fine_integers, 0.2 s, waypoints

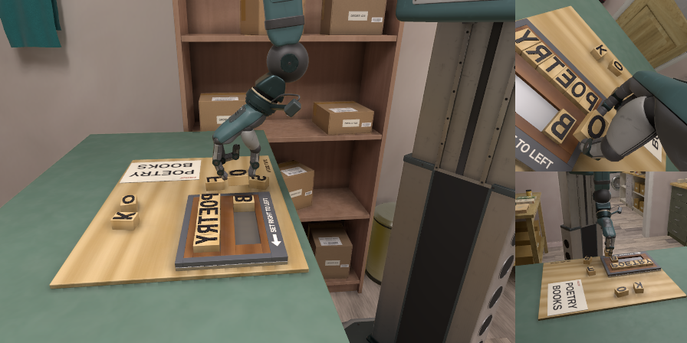R 408 -219 85, -10 -1 -100, 87 -48 -8, 24, tips 15 19 124, 15 72 125, 7 44 67. Base. Camera 734 325 359, -52 -76 -39, -82 57 0
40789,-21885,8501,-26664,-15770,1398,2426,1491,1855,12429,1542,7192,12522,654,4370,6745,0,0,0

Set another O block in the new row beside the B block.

42463,-17814,7476,-25923,-16593,1264,942,1522,2477,12355,1601,6612,12437,652,4369,6815,6,0,5
